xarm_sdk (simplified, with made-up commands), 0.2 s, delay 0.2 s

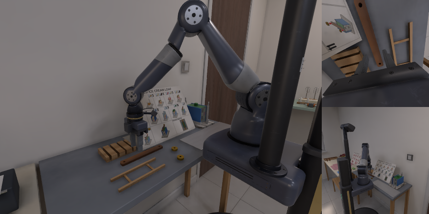R 351 362 59, -1 0 -100, -100 -9 1, 44. Base. Camera -186 622 385, 78 -57 -25, -59 -81 0
arm.set_servo_cartesian([350.7, 361.8, 58.6, 179.5, -0.2, -84.7])
arm.set_gripper_position(336)
base.move(0.0, 0.0, 0.0)

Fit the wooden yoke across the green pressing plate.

arm.set_servo_cartesian([351.1, 360.4, 56.5, 179.7, -0.4, -84.7])
base.move(0.1, 0.0, 0.0)
